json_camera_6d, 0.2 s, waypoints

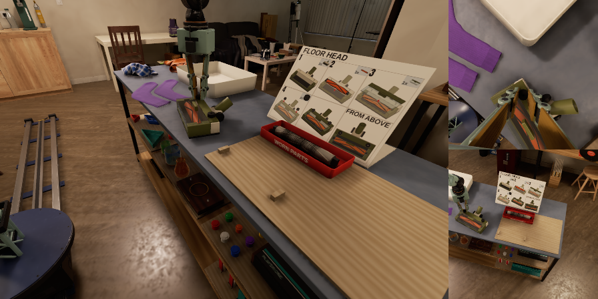R -108 -239 911, -2 83 56, 94 20 -26, 25. Base. Camera 391, 1 -83 -56
{"arm": {"position": [-0.108, -0.239, 0.911], "rotation": [0.328, -0.520, 0.789, 0.945, 0.200, -0.261], "gripper": 0.025}, "base": [0.000, 0.000, 0.000]}

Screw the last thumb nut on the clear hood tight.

{"arm": {"position": [-0.108, -0.240, 0.910], "rotation": [0.436, -0.493, 0.753, 0.900, 0.259, -0.351], "gripper": 0.040}, "base": [0.000, 0.001, 0.000]}
